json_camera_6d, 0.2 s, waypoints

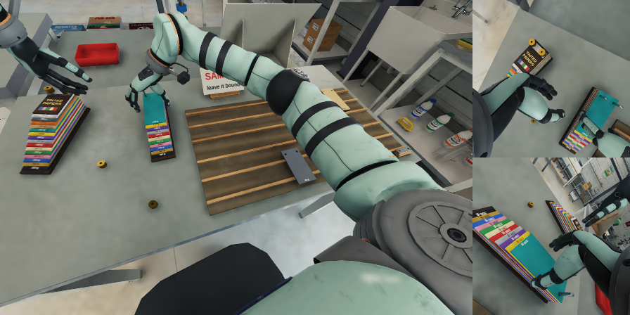R -249 -154 500, -13 48 87, -93 25 -27, 70, tips 13 -3 104, 18 80 106, 4 81 105. L -370 -179 408, 64 29 71, 76 -32 -56, 30, tips 13 -18 104, 20 -60 106, 5 -61 105. Base. Head -26 46. Camera 428, 9 -54 -84
{"right": {"position": [-0.249, -0.154, 0.500], "rotation": [0.348, 0.842, -0.412, -0.929, 0.251, -0.271], "gripper": 0.070, "thumb": [0.013, -0.003, 0.104], "index": [0.018, 0.080, 0.106], "middle": [0.004, 0.081, 0.105]}, "left": {"position": [-0.370, -0.179, 0.408], "rotation": [-0.061, -0.901, 0.430, 0.762, -0.320, -0.563], "gripper": 0.030, "thumb": [0.013, -0.018, 0.104], "index": [0.020, -0.060, 0.106], "middle": [0.005, -0.061, 0.105]}, "base": [0.000, 0.000, 0.000], "head": [-0.449, 0.801]}

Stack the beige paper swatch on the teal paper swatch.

{"right": {"position": [-0.233, -0.172, 0.482], "rotation": [0.348, 0.842, -0.413, -0.929, 0.251, -0.272], "gripper": 0.071, "thumb": [0.014, -0.003, 0.104], "index": [0.018, 0.080, 0.106], "middle": [0.004, 0.081, 0.105]}, "left": {"position": [-0.370, -0.179, 0.408], "rotation": [-0.061, -0.901, 0.430, 0.763, -0.320, -0.562], "gripper": 0.030, "thumb": [0.013, -0.017, 0.105], "index": [0.020, -0.061, 0.106], "middle": [0.005, -0.061, 0.105]}, "base": [0.000, 0.000, 0.000], "head": [-0.449, 0.801]}
